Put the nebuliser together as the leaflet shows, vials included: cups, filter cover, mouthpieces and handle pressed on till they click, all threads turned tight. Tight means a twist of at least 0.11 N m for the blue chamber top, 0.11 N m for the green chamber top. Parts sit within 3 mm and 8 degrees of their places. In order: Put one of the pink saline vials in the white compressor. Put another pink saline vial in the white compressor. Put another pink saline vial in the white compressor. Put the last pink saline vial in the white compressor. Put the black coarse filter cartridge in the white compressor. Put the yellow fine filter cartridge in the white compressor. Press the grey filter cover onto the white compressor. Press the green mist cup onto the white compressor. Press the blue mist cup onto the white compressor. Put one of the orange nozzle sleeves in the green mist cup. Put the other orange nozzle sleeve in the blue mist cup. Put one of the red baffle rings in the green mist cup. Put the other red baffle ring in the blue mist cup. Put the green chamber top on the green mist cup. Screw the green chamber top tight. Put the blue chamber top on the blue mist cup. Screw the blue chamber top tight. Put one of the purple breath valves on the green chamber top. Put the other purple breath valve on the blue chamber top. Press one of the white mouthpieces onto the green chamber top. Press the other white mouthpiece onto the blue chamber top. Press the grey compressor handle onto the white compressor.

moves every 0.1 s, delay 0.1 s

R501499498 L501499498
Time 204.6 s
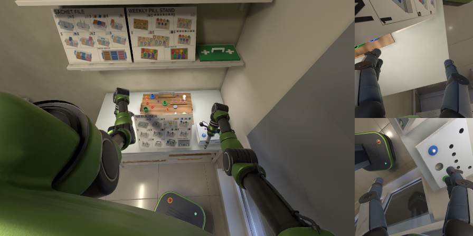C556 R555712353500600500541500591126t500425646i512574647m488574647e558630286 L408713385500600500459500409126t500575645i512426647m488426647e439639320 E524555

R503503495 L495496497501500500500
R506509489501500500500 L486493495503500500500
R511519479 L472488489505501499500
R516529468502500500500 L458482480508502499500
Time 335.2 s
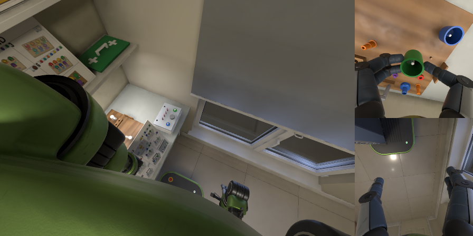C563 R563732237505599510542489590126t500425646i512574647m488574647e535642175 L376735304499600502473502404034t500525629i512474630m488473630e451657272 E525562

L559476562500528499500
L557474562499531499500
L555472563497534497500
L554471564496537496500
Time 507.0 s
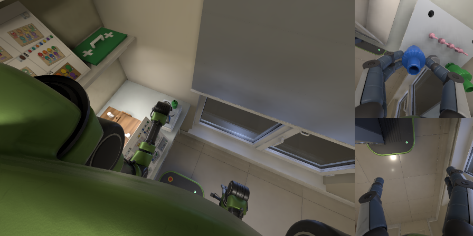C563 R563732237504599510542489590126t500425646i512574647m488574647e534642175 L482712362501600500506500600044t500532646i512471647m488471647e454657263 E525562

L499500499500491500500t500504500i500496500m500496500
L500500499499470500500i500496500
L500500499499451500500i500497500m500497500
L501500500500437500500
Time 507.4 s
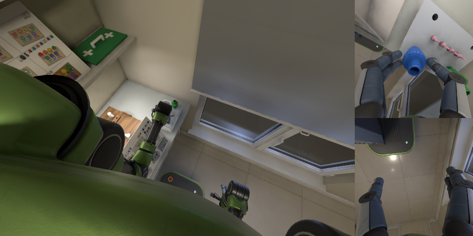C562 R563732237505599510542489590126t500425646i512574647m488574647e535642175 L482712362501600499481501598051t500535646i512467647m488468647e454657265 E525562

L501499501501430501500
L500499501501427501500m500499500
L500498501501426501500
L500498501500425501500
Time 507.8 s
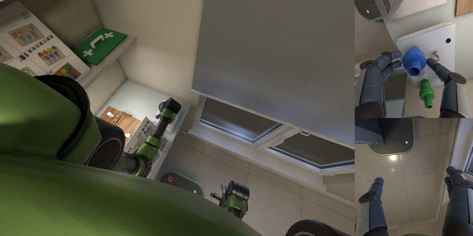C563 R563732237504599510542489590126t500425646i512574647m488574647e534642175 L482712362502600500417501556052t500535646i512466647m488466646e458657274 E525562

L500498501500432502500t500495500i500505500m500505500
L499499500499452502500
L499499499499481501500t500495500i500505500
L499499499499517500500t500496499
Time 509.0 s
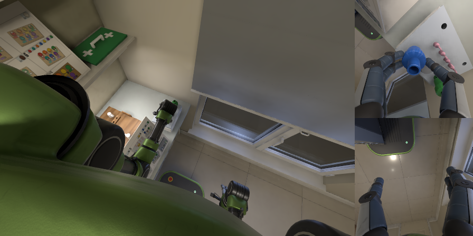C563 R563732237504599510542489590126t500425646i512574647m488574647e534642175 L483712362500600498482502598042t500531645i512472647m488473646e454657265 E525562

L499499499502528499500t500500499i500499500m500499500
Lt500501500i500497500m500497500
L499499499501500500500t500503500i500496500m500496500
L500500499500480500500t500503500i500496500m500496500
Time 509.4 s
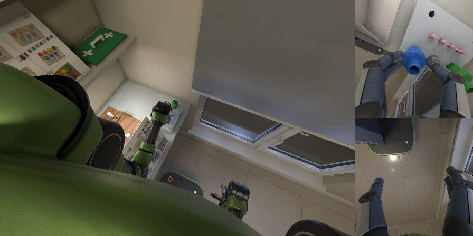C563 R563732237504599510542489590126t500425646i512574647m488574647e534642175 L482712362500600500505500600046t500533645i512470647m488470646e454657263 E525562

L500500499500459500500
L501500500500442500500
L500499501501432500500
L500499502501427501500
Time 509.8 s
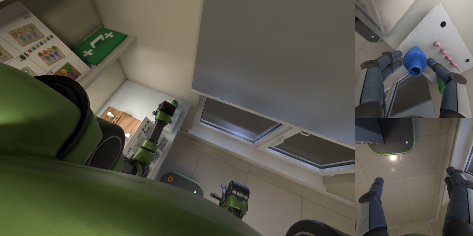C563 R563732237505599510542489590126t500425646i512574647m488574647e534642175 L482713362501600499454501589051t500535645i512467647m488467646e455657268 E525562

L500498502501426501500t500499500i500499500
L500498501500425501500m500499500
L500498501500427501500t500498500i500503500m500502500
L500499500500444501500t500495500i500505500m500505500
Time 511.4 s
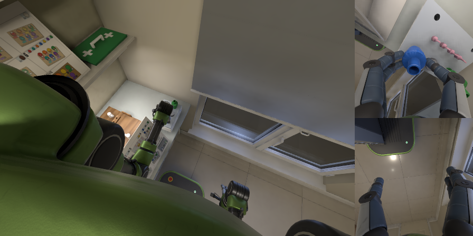C563 R563732237504599510542489590126t500425646i512574647m488574647e534642175 L482713362500600499500501600043t500532645i512472646m488472646e454657263 E525562

Lt500502500i500497500m500497500
L499500499500489500500t500503500i500496500m500496500
L500500499500467500500i500497500m500497500
L500500500500448500500
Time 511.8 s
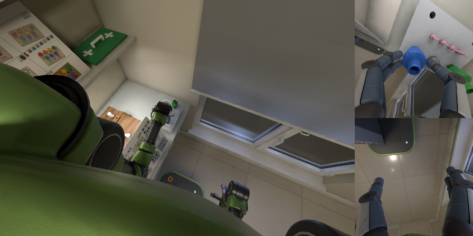C563 R563732237505599510542489590126t500425646i512574647m488574647e534642175 L482713362500600500493501600049t500535645i512468646m488468646e454657264 E525562

L501499501500435500500
L500499501501429500500
L500499501501426501500t500499500i500498500m500498500
L500499501501425501500
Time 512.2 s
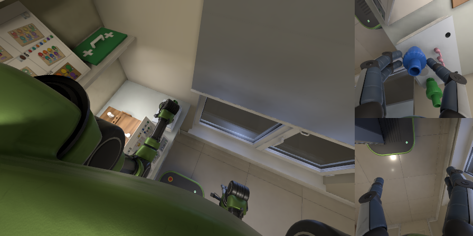C563 R563732237504599510542489590126t500425646i512574647m488574647e534642175 L482713362502600500428501569051t500535645i512467646m488468646e457657272 E525562

L500499501500425501500t500500501
L500498501500436501500t500495500i500505500m500504500
L499498500499457501500i500505500
L499499499499489501500t500495500
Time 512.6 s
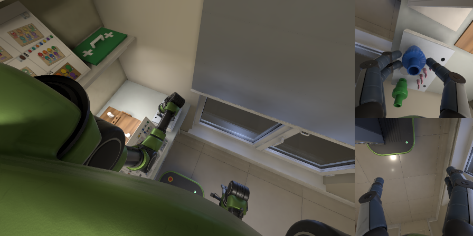C563 R563732237504599510542489590126t500425646i512574647m488574647e534642175 L482713362501600502400501504046t500532645i512469646m488469646e462655283 E525562

L499499499499524501500t500498500i500501500m500500501
L500499499499551500500t500494498i500504499m500503499
L500499498500566500500t500488497i500508498m500508499
L500499498500572500500t500486496i500510498m500510498
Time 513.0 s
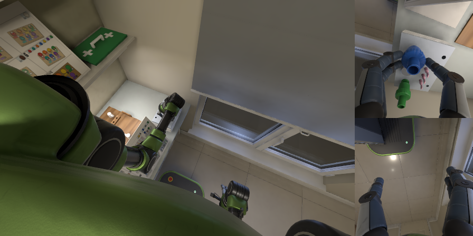C563 R563732237504599510542489590126t500425646i512574647m488574647e534642175 L482713362501600500409501542042t500530645i512471646m488471646e460656278 E525562

L500499498501574500500t500485496i500511498m500510498
L500499498501574500500m500509498
L500498498502572500500t500487497i500509498m500507498
L499498499502563500500t500488498i500507499m500506499
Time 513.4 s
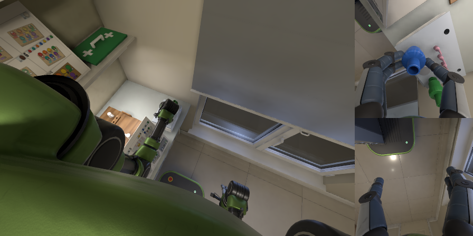C563 R563732237504599510542489590126t500425646i512574647m488574647e534642175 L483713362500600498468502595041t500530645i512472646m488472646e455657267 E525562

L499498499503543500500t500489498
Li500506499m500505499
Lt500490498m500505499
Lt500491498i500506499
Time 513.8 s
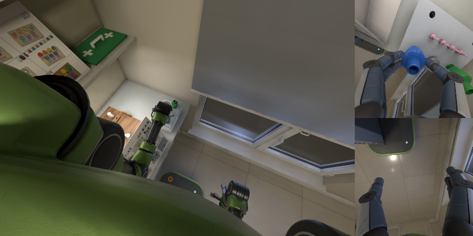C563 R563732237504599510542489590126t500425646i512574647m488574647e534642175 L482713362500600500504500600042t500530645i512472647m488472646e454657263 E525562

L499498499500501499500t500492498i500505499m500504499
hold
hold
L499499499t500493499
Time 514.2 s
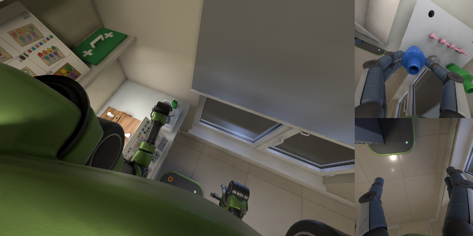C563 R563732237504599510542489590126t500425646i512574647m488574647e534642175 L482713362500600500505500600042t500530645i512471647m488471646e454657263 E525562

L499499499500501500500t500497500i500502500m500502500
Lt500501500i500499500m500499500
L499499499500496500500t500502500i500498500m500498500
L500500499500478500500t500503500i500497500m500497500
L500500499500458500500t500503500i500496500m500496500
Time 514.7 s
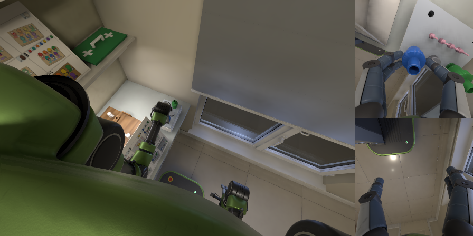C563 R563732237504599510542489590126t500425646i512574647m488574647e534642175 L482713362500600500504500600046t500533646i512470647m488470647e454657263 E525562

L500500499500442500500
L500499500501433500500
L500499501501428501500
L501499502501426501500i500499500
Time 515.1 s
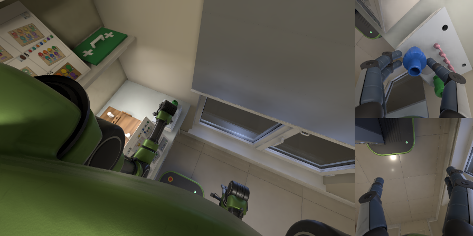C563 R563732237505599510542489590126t500425646i512574647m488574647e534642175 L482713362501600499445501584051t500535646i512467647m488467646e457657270 E525562

L500499501500425501500
L500498501500427501500t500497500i500503500m500502500
L500498500499444501500t500495500i500505500m500505500
Lt500495500i500505500
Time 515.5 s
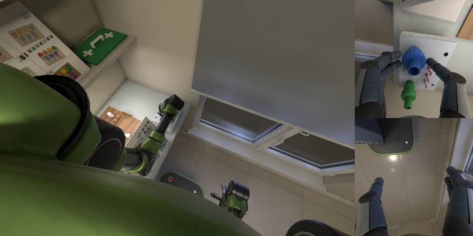C563 R563732237504599510542489590126t500425646i512574647m488574647e534642175 L482713362501600501402501517050t500534646i512467647m488467646e462655282 E525562

L499499499499503501500i500502500m500502500
L500499499500536500500t500493498i500505499m500504499
L500499498500559500500t500488497i500509498m500508498
L500499498500569500500
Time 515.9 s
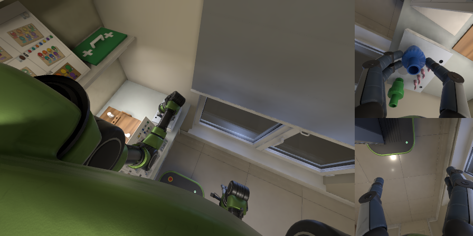C563 R563732237504599510542489590126t500425646i512574647m488574647e534642175 L482713362500600500402500522043t500531645i512471647m488471646e461656279 E525562

L500499498500573500500t500487497i500510498m500509499
L499499498501574500500t500488497i500508498m500507499
L499499498501573500500t500489498m500506499
L499499498502571500500t500491498i500506499m500505499
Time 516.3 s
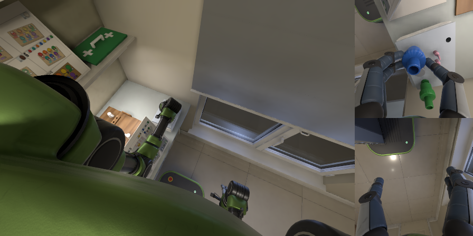C563 R563732237504599510542489590126t500425646i512574647m488574647e534642175 L483713362501600498448502585041t500530645i512472647m488472646e456657268 E525562

L499498499502556500500t500496499i500503499m500502499
L499499499503535499500t500499500i500499500m500499500
L499499499502517499500t500501500i500498500m500498500
Lt500502500i500497500m500497500
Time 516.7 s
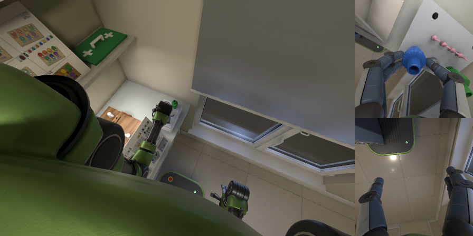C563 R563732237504599510542489590126t500425646i512574647m488574647e534642175 L482713362500600500502500600043t500532645i512471647m488471646e454657263 E525562

L499499499500489500500t500504500i500496500m500496500
L500500499500467500500
L501500500500447500500
L501499500501435500500t500501500i500498500m500498500
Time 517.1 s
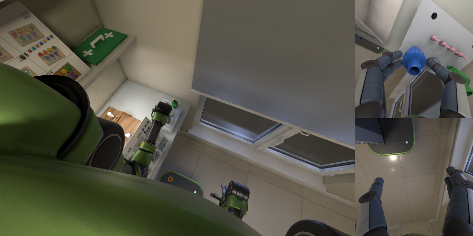C563 R563732237505599510542489590126t500425646i512574647m488574647e535642175 L482713362500600499486501599051t500535645i512467647m488468646e454657265 E525562

L500499501501429501500t500499500
L500499502501427501500
L500499502501426501500
L500498501500425501500
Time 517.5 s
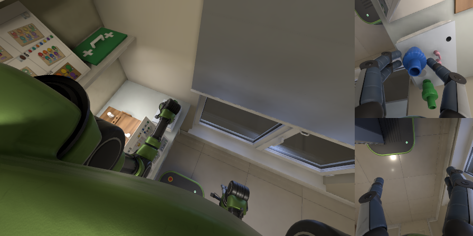C563 R563732237504599510542489590126t500425646i512574647m488574647e534642175 L482713362501600500421501561052t500535646i512466647m488467646e459656275 E525562

L499498500500435501500t500495500i500505500m500505500
L499498500499457501500
L499499499499487501500t500495500i500505500
L500499499499519501500t500497499i500501500m500501500
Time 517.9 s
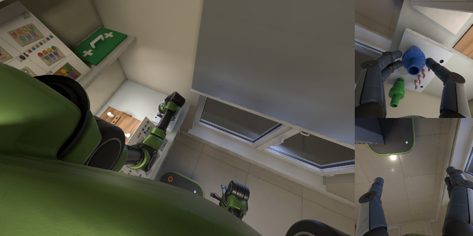C563 R563732237504599510542489590126t500425646i512574647m488574647e534642175 L482713362500600501400500501045t500532646i512470647m488470646e463655283 E525562

L500499499499543500500t500492498i500505499m500504499
L500499499500556500500t500487496i500509498m500509498
L500499498500561500500
L500499498501563500500t500486497i500510498m500510498
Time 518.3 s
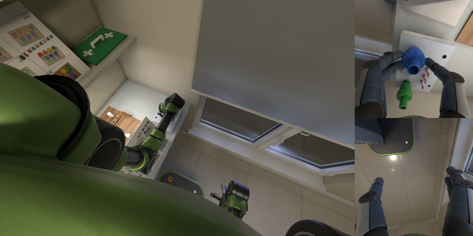C563 R563732237504599510542489590126t500425646i512574647m488574647e534642175 L482713362501600500410501543041t500530645i512471646m488471646e460656276 E525562

L500499498501563500500t500487497m500509498
L500498498501563500500t500488497i500509498
L499498498502554500500t500493499i500505499m500504499
L499499499502537500500t500499500i500501500m500501500
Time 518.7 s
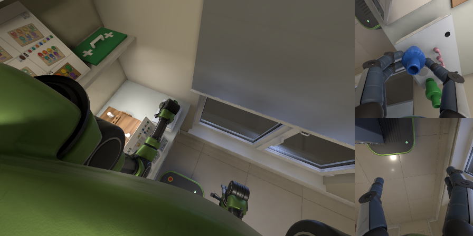C563 R563732237504599510542489590126t500425646i512574647m488574647e534642175 L483713362500600499458501591041t500530645i512472646m488472646e455657267 E525562

Lt500501500i500498500m500498500
Lt500502500i500497500m500497500
L499499499500493500500t500503500i500496500m500496500
L500500499500473499500
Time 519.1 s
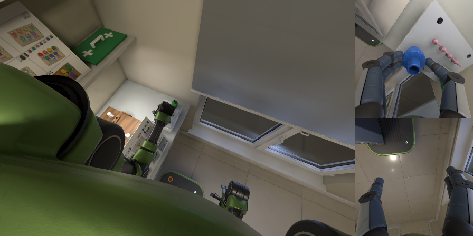C563 R563732237504599510542489590126t500425646i512574647m488574647e534642175 L482713363500600500480500598046t500532645i512469647m488470646e454657265 E525562

L500500499500455500500
L500500500500444500500i500498500
L500499501500439501500m500499500
L500498501500438501500m500499500
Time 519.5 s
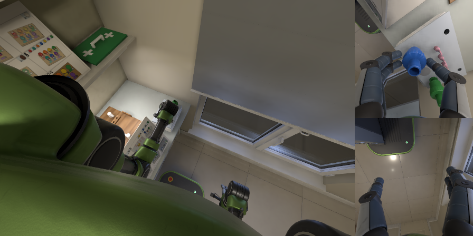C563 R563732237505599510542489590126t500425646i512574647m488574647e534642175 L482713362501600500438501578050t500534645i512467647m488468646e457657272 E525562

L500498501500437501500t500501500
L500499500500437501500m500499500
L500499500500446501500t500495500i500505500m500504500
L500499500500464501500t500495500
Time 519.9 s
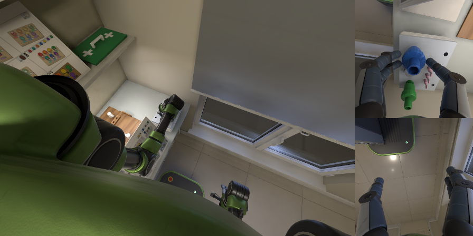C563 R563732237504599510542489590126t500425646i512574647m488574647e534642175 L482713362501600501402501520051t500535645i512466647m488467646e462656282 E525562

Li500505500
Lt500499500i500501500m500501500
Lt500494498i500504499m500503499
Lt500488497i500508498m500508499
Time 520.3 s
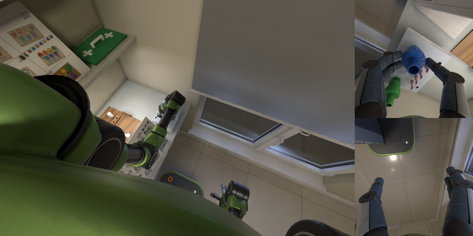C563 R563732237504599510542489590126t500425646i512574647m488574647e534642175 L482713362500600501400500497045t500532645i512470647m488470646e463655284 E525562

Lt500485496i500510497m500510498
Lt500485496i500512497m500511498
L500499498500501500500i500511498m500510498
L500499498500510500500t500487497
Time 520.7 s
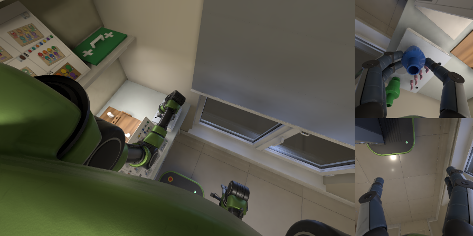C563 R563732237504599510542489590126t500425646i512574647m488574647e534642175 L482713362500600501400500497041t500530645i512471646m488472646e463655284 E525562

L500499499500522500500i500510498m500509498
L500499499500531500500t500488497i500509498m500508498
L500499499500535500500
L500499498500537500500t500489498
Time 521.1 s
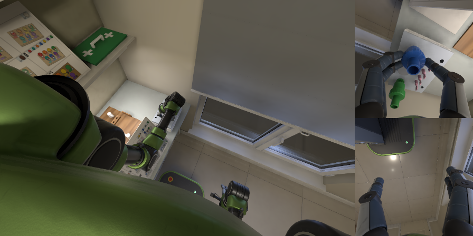C563 R563732237504599510542489590126t500425646i512574647m488574647e534642175 L482713362500600500402500520041t500530645i512471646m488472646e462656280 E525562

L500498498500537500500m500507499
L500499498501537500500i500508499
L500499498501537500500
L499499498501537500500
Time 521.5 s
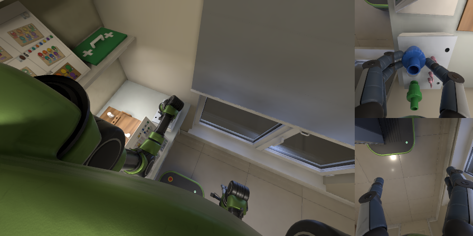C563 R563732237504599510542489590126t500425646i512574647m488574647e534642175 L482713362500600500418500557041t500530645i512471646m488472646e458657274 E525562

L499499498501538500500t500490498
L499499499500538500500i500507498m500506499
L499499499501538500500t500491498i500506498m500505499
L499499499501538500500
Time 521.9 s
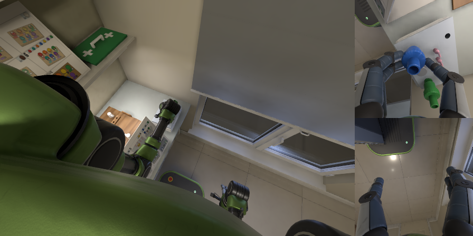C563 R563732237504599510542489590126t500425646i512574647m488574647e534642175 L482713362500600500448501585041t500530645i512471647m488472646e456657268 E525562

L499499498501537500500t500492499i500506499
L500498499501531500500
L500499499500495500500t500491498
L501500500i500504499
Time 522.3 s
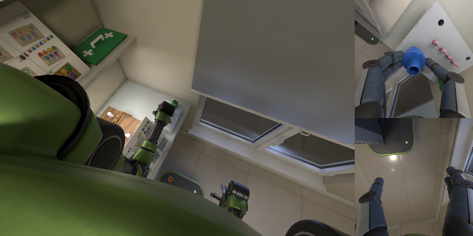C563 R563732237505599510542489590126t500425646i512574647m488574647e535642175 L482713362500600500482500598042t500531645i512473646m488471646e454657265 E525562

hold
hold
Lm500508498
L500499499500500500500
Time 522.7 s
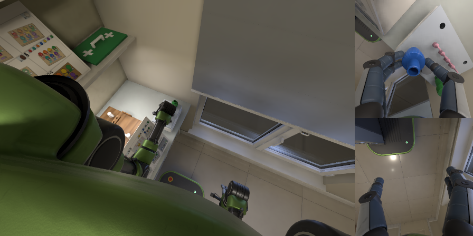C563 R563732237505599510542489590126t500425646i512574647m488574647e535642175 L482713362500600500468500595041t500530645i512473646m488470646e455657266 E525562

hold
hold
hold
L500499499500500500500
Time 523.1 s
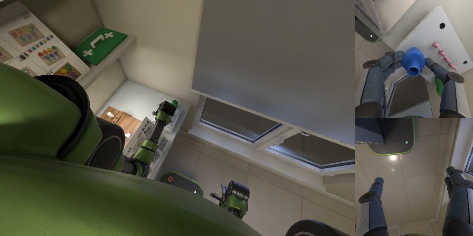C563 R563732237505599510542489590126t500425646i512574647m488574647e534642175 L482713362500600499469501595041t500530645i512473646m488471646e455657266 E525562

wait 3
Li500503500
L501499500t500496499i500501500m500504499
L502499500500498500500t500501500i500499500m500499500
L502499500501498499500t500502500i500498500m500498500
Lt500503500i500497500m500497500
Lt500503500i500497500m500496500
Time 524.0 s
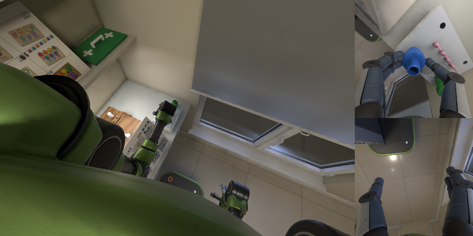C563 R563732237505599510542489590126t500425646i512574647m488574647e535642175 L482713362501600500468500595046t500532645i512471646m488469646e455657266 E525562

L500499500500500500500t500503500i500497500m500497500
Li500497500
Li500497500
L500500499
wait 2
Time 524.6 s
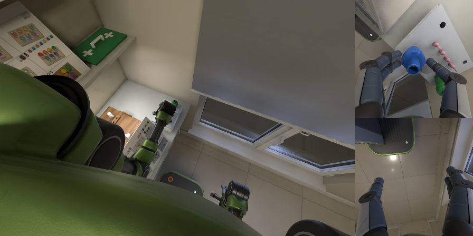C563 R563732237504599510542489590126t500425646i512574647m488574647e534642175 L482713362500600500468500595052t500535645i512466646m488466646e455657266 E525562

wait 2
L500494500
L500489500
L500485500
L499487499
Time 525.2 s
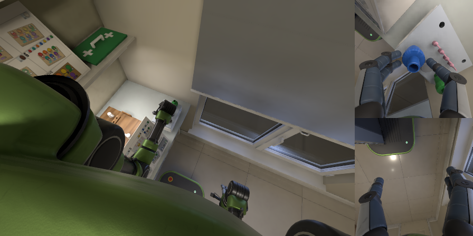C563 R563732237504599510542489590126t500425646i512574647m488574647e534642175 L482710363500600500468500595052t500535645i512466646m488466646e455657266 E525562

L500491499
L500495499
hold
hold
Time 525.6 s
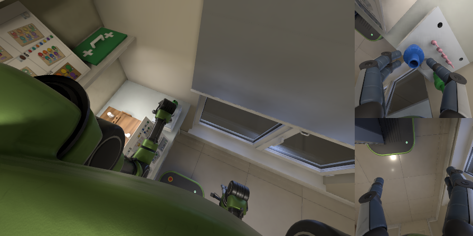C563 R563732237504599510542489590126t500425646i512574647m488574647e534642175 L482708362500600500468500595052t500535645i512466646m488466646e455657266 E525562

hold
Li500499500
Lt500506502i500493502m500494502
Lt500519503i500481503m500481503
Lt500531502i500471502m500470502
Lt500531499i500471499m500471499
